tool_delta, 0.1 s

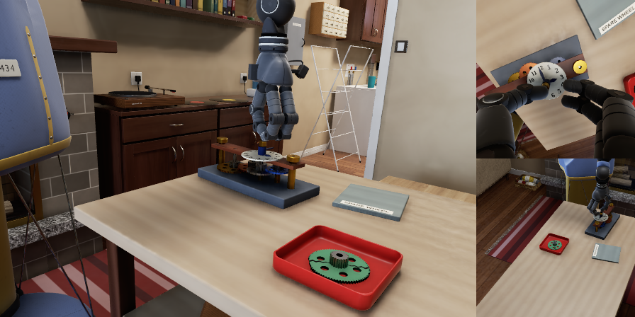R 70 152 758, 1 100 0, 34 0 -94, 22, tips 0 -24 159, 15 21 160, -15 21 160. Camera 278, 1 26 97, 100 -4 0

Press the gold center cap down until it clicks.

R500501506500500500499t500500500i500500500m500499500
